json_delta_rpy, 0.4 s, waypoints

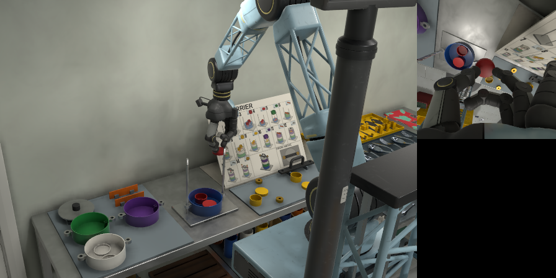R 693 -97 209, -1 0 -100, 34 -94 -1, 25, tips 0 -25 176, 30 123 158, 0 23 179, -30 -26 119. Base. Camera -506 774 972, 74 -51 -45, -56 -83 2

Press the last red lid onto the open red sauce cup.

{"arm": {"position": {"x": 15.4, "y": 56.2, "z": 6.8}, "rotation": {"roll": -0.2, "pitch": 0.1, "yaw": -19.3}, "grip": 0.06, "thumb": {"thumb_x": 0.0, "thumb_y": 6.2, "thumb_z": -1.7}, "index": {"index_x": 0.0, "index_y": -0.1, "index_z": 0.1}, "middle": {"middle_x": 0.0, "middle_y": -10.4, "middle_z": -3.2}, "ring": {"ring_x": 0.0, "ring_y": 0.1, "ring_z": 0.2}}, "base": {"forward": 0.1, "left": 0.0, "turn_left": 0.0}}
